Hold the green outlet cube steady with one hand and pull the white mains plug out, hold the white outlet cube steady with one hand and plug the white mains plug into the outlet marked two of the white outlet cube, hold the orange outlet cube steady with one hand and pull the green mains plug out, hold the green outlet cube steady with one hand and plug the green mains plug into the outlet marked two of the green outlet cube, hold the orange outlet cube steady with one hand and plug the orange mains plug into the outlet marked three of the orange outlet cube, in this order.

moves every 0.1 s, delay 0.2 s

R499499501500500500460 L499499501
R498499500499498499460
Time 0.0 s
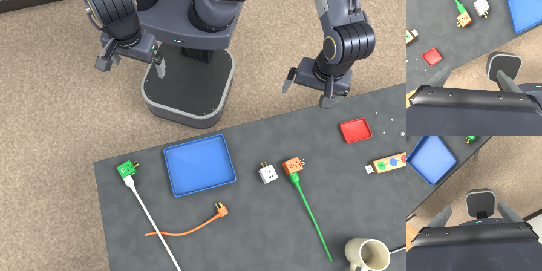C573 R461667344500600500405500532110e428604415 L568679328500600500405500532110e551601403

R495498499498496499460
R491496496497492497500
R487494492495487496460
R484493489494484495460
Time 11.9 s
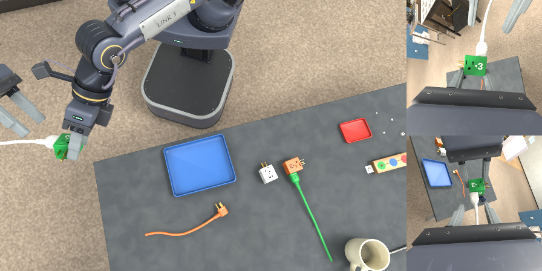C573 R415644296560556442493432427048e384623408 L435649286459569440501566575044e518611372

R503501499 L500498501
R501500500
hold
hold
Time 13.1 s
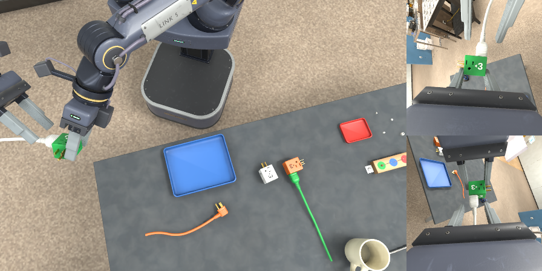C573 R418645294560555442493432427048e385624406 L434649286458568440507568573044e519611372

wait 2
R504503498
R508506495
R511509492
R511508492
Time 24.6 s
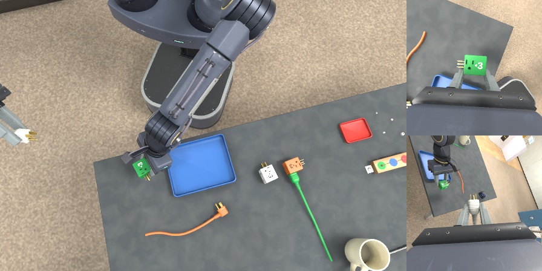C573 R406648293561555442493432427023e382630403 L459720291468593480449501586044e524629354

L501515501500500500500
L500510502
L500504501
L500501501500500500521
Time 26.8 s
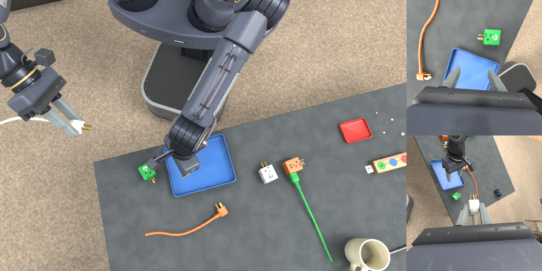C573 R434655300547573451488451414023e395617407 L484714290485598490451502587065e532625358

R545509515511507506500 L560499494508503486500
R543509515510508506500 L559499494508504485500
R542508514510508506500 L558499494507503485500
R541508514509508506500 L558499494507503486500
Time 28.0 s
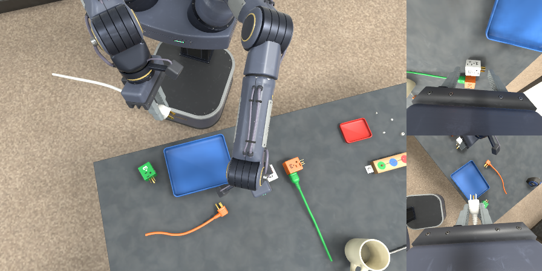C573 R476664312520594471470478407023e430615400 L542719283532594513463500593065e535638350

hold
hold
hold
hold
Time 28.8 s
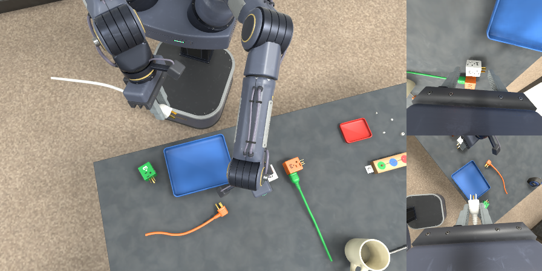C573 R477664313520594471470478407023e430615400 L543719283532594512463500593065e536639350

R499499501
hold
hold
L499498501
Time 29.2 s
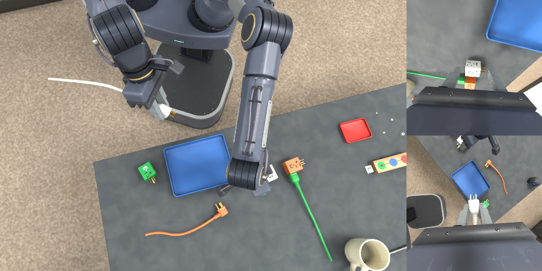C573 R477664313520594471470478407023e430615400 L542719283532594512463500593065e535639350

L500499501
L501504501
L504511501
L506518502
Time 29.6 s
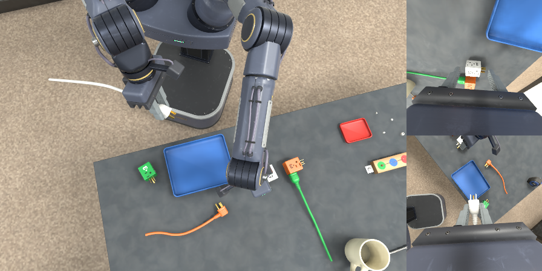C573 R477664313520594471470478407023e430615400 L543719283532594512463501593065e535639350

L507522503500499500500
L506520504
L506516504
L504510503
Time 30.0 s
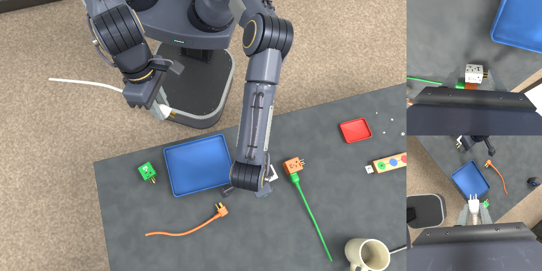C573 R477664312520594471470478407023e430615400 L545728283532594513462500592065e537642348

L502506502
L500502502
hold
hold
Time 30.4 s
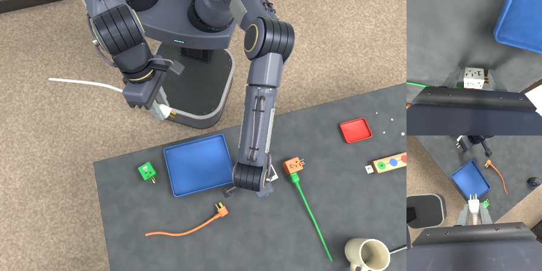C573 R477664312520594471470478407023e430615400 L547732284532594513462500592065e538644348

L500499501500500500460
L500499501500500500460
L499499501500500500460
hold
L499498501500500500460
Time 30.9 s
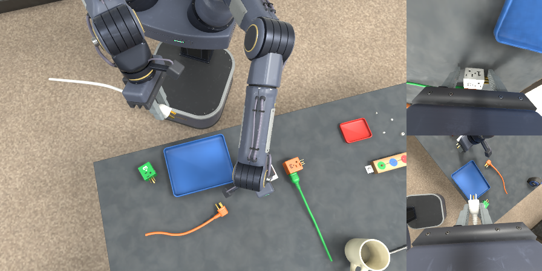C573 R477664313520594471470478407023e430615400 L547732284532594513462500592065e538644347

L500498501500500500460
L500499501499500500490
L499499501499500500490
L499498501500500500490
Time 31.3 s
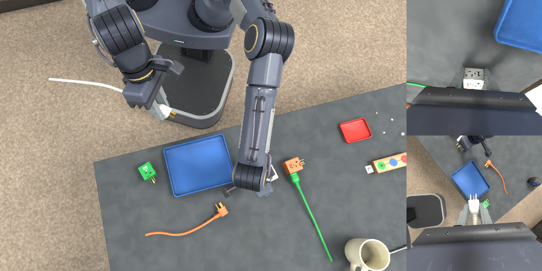C573 R477664312520594471470478407023e430615400 L547732284532594513462500592044e538644347

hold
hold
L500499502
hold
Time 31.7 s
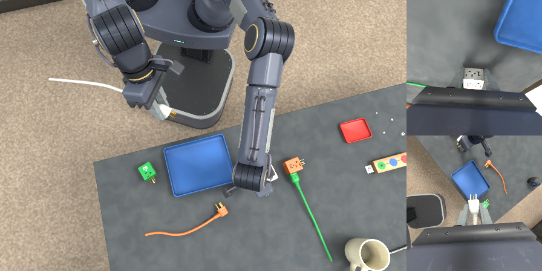C573 R477664312520594471470478407023e430615400 L547732284532594513462500592044e538644347

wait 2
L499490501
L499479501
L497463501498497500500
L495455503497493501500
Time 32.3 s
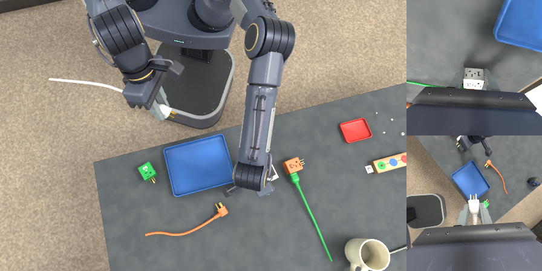C573 R477664312520594471470478407023e430615400 L547730284532594513462500592044e538643348

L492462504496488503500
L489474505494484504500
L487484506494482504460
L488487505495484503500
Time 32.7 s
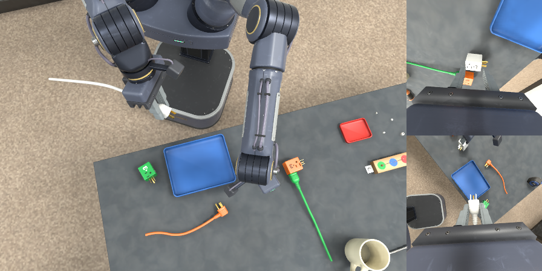C573 R476664313520594471470478407023e430615400 L545716285529595512453503588041e538635352

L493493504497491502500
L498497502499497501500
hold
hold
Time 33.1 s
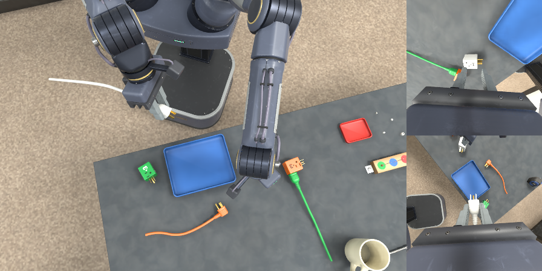C573 R476664313520594471470478407023e430615400 L541711286522597510436507576029e538631355

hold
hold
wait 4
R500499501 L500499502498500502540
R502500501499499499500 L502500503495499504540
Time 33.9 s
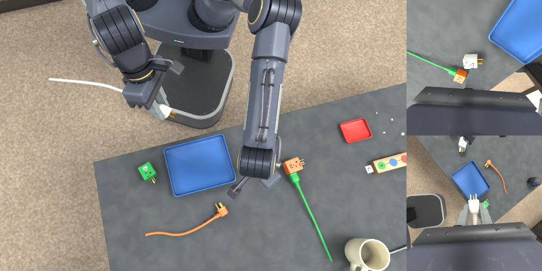C573 R477664312520594471470478407023e430615400 L541711286522597510435506576000e538631355

R505500501498497498500 L504500504491499507540
R507500501497496497500 L505501505488499511540
R509501500496495496500 L506501506487499513540
R511502499495495495500 L507502506486498513540
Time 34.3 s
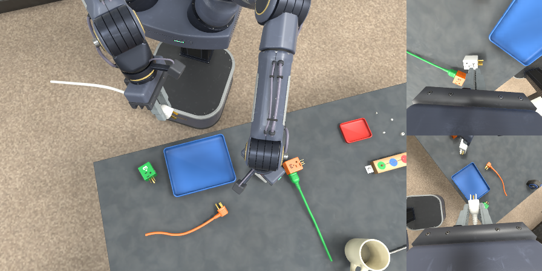C573 R478664312522593471471477407023e429615400 L542711287516599504434508575003e542627358

R513502498494494495500 L506501505486498513533
R513502498494493495500 L506500505486499514500
R514502498494493495500 L507500506487499514500
R513502498494494495500 L507500506487499514500
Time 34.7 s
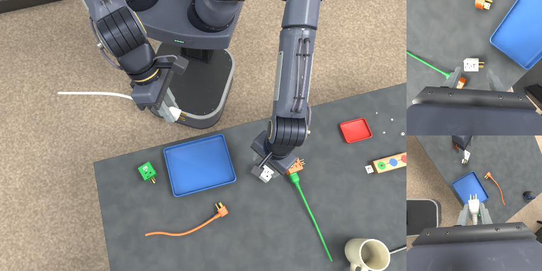C573 R483665311531589466478472407023e427614400 L545712289495598483431509572065e552621368

R514501499493494495500 L507500506487498514500
R513502499493494495500 L507500507487498514500
R513501499493494495500 L507500507487499514500
R512501498494494495500 L507499506487500514500
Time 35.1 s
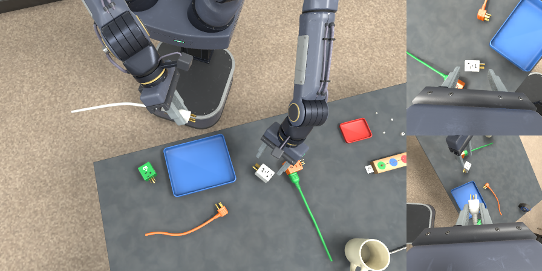C573 R489666310539584462484466407023e425615400 L548713290479592467428508569065e563619378

R511501499494495496500 L507499506487499515500
R510501499494496496500 L507499506487499515500
R509501500495496497500 L507500507488499515500
R507500500496497497500 L507500506488500514500
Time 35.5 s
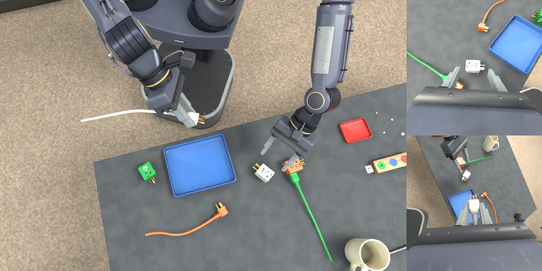C573 R494668308549576458489457410023e423616399 L551713293460576449425505566065e575623386

R505500500497497498500 L504504503490500512500
R504500501497498498500 L502507501492500509500
R503500501 L499508499495500505500
R501500501499499499500 L498508499498500503500
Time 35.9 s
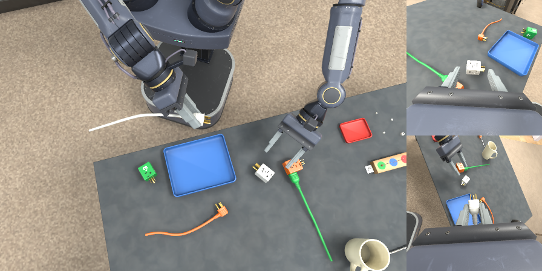C573 R498668308553572456492453412023e421617398 L554715294447559439424501566065e590635395

R500499501 L497505500499500501500
hold
L499499501
hold
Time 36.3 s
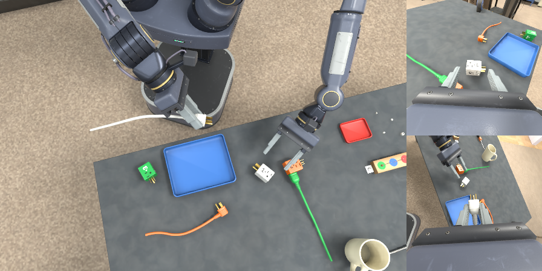C573 R498668308555571456492452413023e421617397 L554718294445555437424500565065e594642396

hold
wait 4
L496502497
L493506493
L489511488
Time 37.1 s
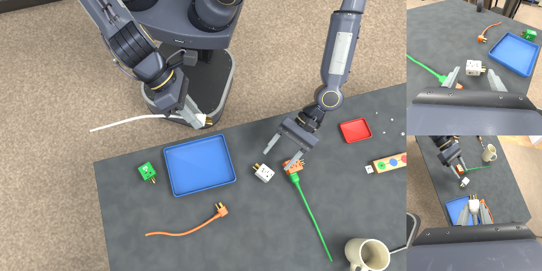C573 R498668308555571456492452413023e421617397 L553718294445555437424500565065e594642396

L487512486
L487511487500501500500
L489509489
L492506493
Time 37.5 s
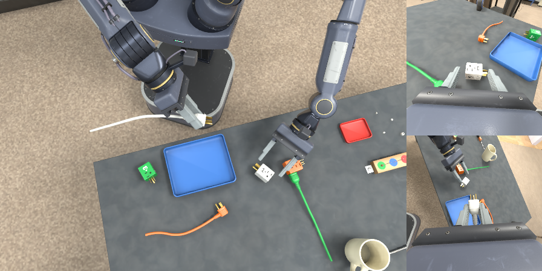C573 R498668308555571456492452413023e421617397 L550722289445555437424500565065e594646390

L495503496
hold
hold
hold
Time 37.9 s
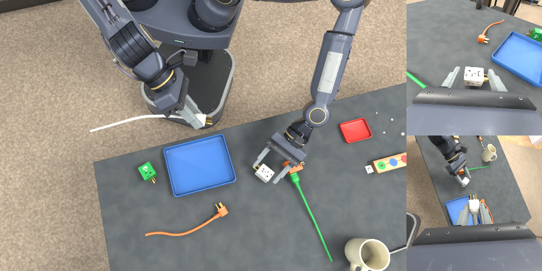C573 R498668308555571456492452413023e421617397 L546725285444555437425500566065e593650386

L500499501500499500460
L499499501500500500460
L499499502500500500460
L499499501500500500460
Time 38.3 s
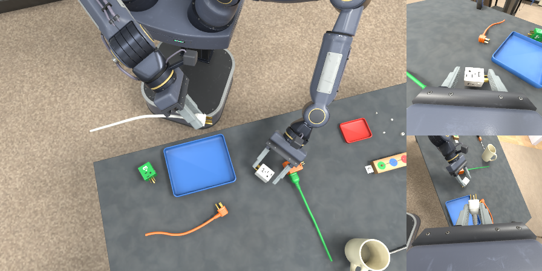C573 R498668308555571456492452413023e421617397 L546725285445555437425500566064e593650386

L500499501499500500460
L500499501499500500490
L500499502500500500490
L499499501500500500490
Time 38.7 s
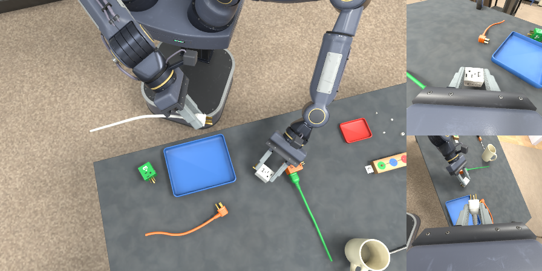C573 R498668308555571456492452413023e421617397 L546725285445554437425500566044e593650386

L499499501
hold
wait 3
L499490501
L499480501
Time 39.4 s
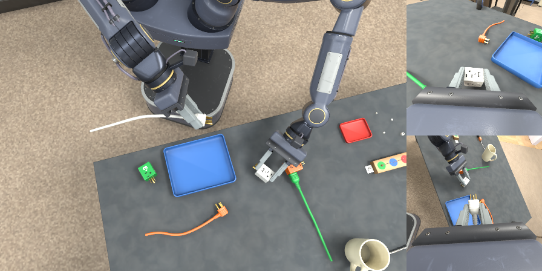C573 R498668308555571456492452413023e421617397 L546725285445554437425500566044e593650386

L498464502502499502500
L497455503505497505500
L495459505509494508500
L494474506512492510500
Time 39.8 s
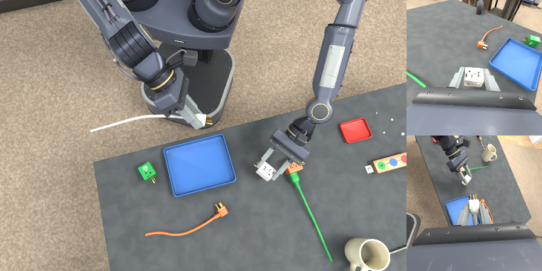C573 R499668308555571456492452413023e421617397 L546715285444555437424497565044e591644387

L493483506513492512500
L493486506513492512500
L493487506513491511500
L493487506513491511500
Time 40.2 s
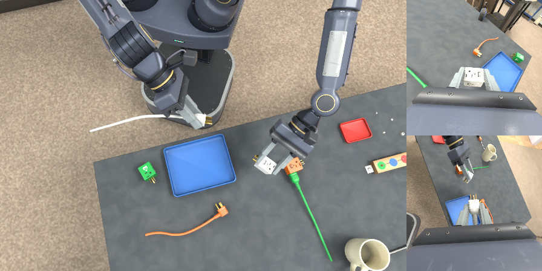C573 R498668308555571456492452413023e421617397 L544705287443557441419475554044e584632389

L493487506513491511500
L493487507514491511500
L493487507514491510500
L493486506514491510500
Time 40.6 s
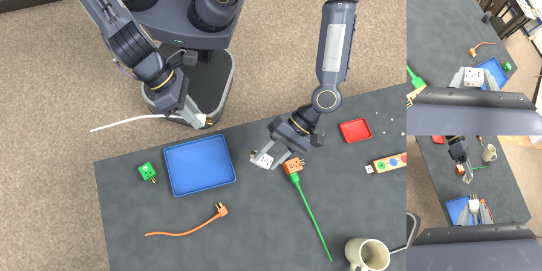C573 R498668308555571456492452413023e421617397 L541700289441559444419453536044e579625389

L493486506513491510500
L493487506514490510500
L493487507514490510500
L493486507514490510500
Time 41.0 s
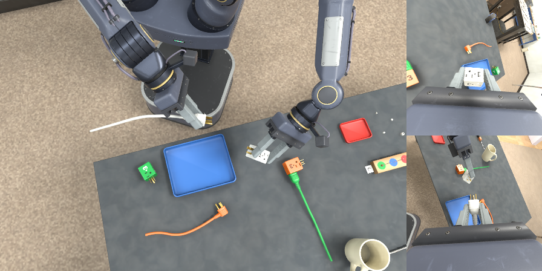C573 R498668308555571456492452413023e421617397 L539695291440561448423438517044e574620389

L493486507514490510500
L493487506514490509500
L493487506514490509500
L493487506514490508500
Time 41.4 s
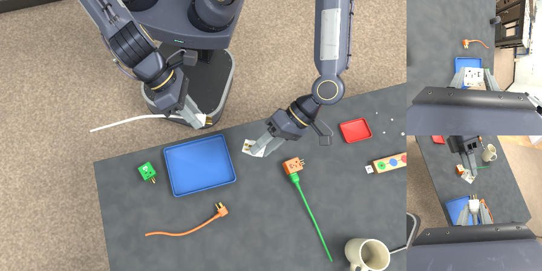C573 R498668308555571456492452413023e421617397 L536690294438563453434426488044e569616390

L494487507514490508500
L493486507515490509500
L493487507515489509500
L493487506514490508500
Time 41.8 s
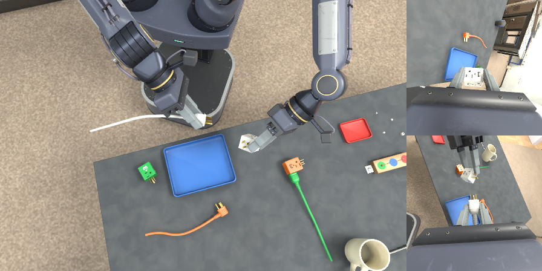C573 R498668308555571456492452413023e421617397 L533685296437565457446424463044e565612392

L493487506514490507500
L493487506515489507500
L493487507515489508500
R500499502 L493486507515489508500
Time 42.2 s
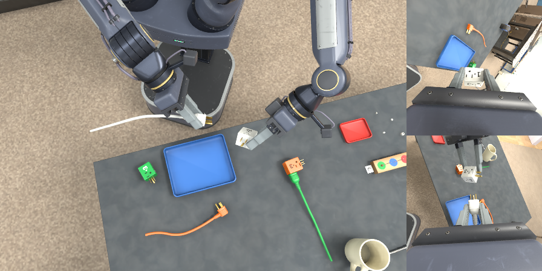C573 R498668308555571456492452413023e421617397 L530680298436567462462429440044e562610393

R506500502 L494487507515489507500
R512501503 L493487506514490506500
R517504501 L494489505511491505500
R519505499 L495491505510493504500
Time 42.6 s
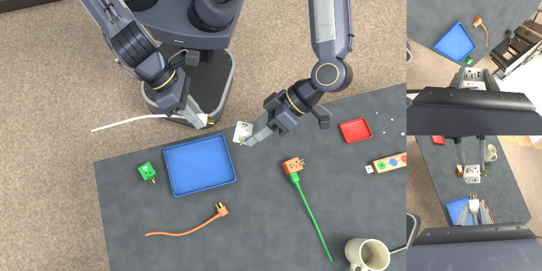C573 R500669308555571456492452413023e422617397 L528675300435568466480442421044e560608394

R516505498 L497494504507495503500
R510502499 L498496503504497502500
L498497502
R501498501
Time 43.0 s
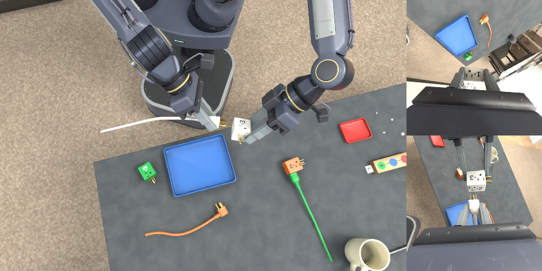C573 R507671307555571456492452413023e427619395 L526672301435569469491452413044e558607395

L499498501500500500500
hold
hold
hold
